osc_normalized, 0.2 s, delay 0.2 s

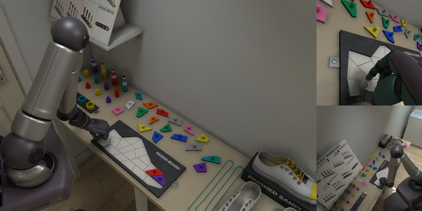R 307 204 40, -3 -1 -100, 99 -15 -2, 9, tips 15 30 125, 15 65 126, 7 44 66, -10 42 59, -22 41 53. Camera 208 -582 955, 31 65 -69, 90 -43 1

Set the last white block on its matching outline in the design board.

[0.179, 0.167, 0.075, 0.005, 0.003, 0.274, 0.78, 0.000, 0.000, 0.000, 0.000, 0.000, 0.000, 0.000, 0.000, 0.000, 0.001, -0.001, 0.007, -0.001, 0.002, 0.006]
